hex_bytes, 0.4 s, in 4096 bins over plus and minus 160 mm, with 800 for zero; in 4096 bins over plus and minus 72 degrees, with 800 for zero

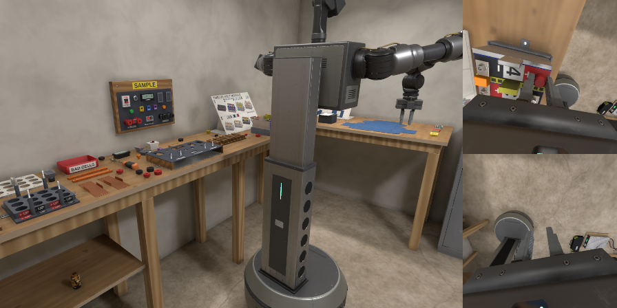R 912 288 1444, 0 100 0, 92 0 -39, 27. L 375 348 2064, 0 100 0, 77 0 -64, 23. Base. Camera 1321, 0 30 95, 100 0 0

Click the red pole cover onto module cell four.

800800800800800800C187FD80382D800800800FFF800800800
